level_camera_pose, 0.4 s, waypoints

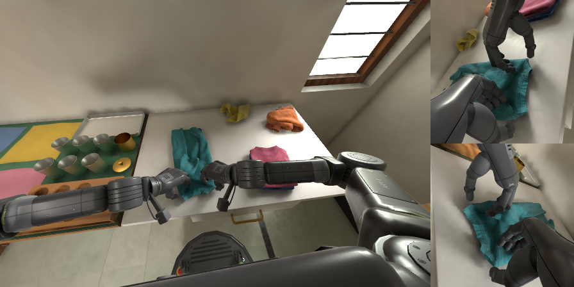R -11 527 235, -6 100 4, -82 -7 57, 38, tips 15 20 124, 21 73 126, 4 73 126, -13 74 122, -28 75 109. L -127 527 211, 5 100 5, -60 7 -80, 38, tips 15 -21 124, 21 -73 125, 4 -73 125, -13 -74 122, -27 -76 109. Base. Head -8 48. Camera 1381, 0 77 64, 100 -1 0
R497632309494600504418493557038t500500500i500500500m500500500r500500500l500500500 L468632303505600505440507420038t500500500i500500500m500500500r500500500l500500500 B500500500 E500500

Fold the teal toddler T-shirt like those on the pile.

R497634308494600504418493557038t500500501 L468634303505600505440507420038
